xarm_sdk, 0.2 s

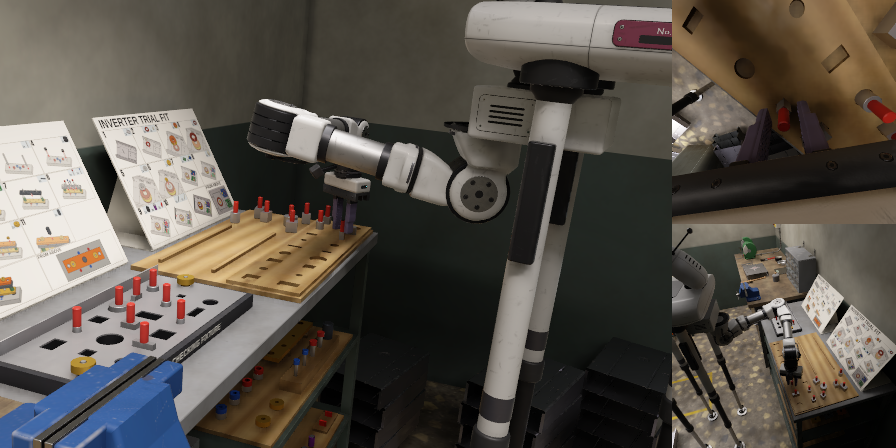R 599 -252 909, 0 -1 -100, 93 -36 0, 30. Camera -30 1107 1294, 42 -87 -25, -89 -45 9
arm.set_servo_cartesian([598.5, -251.7, 909.3, 179.7, 0.2, 69.1])
arm.set_gripper_position(232)

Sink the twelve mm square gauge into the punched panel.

arm.set_servo_cartesian([598.7, -251.7, 910.3, 180.2, 0.4, 69.1])
arm.set_gripper_position(0)
